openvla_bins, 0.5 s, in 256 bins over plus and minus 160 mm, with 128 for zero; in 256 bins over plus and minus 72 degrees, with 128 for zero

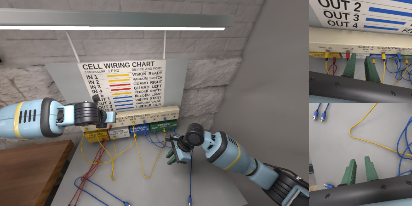R 75 286 524, -44 76 47, -12 -57 81, 21. L -233 89 556, 0 24 97, 100 -1 0, 21. Base. Head 0 34. Camera 642, 0 -83 -56

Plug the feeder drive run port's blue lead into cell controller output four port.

160 158 89 129 80 93 49 128 128 128 128 128 128 49 128 128 128 128 128
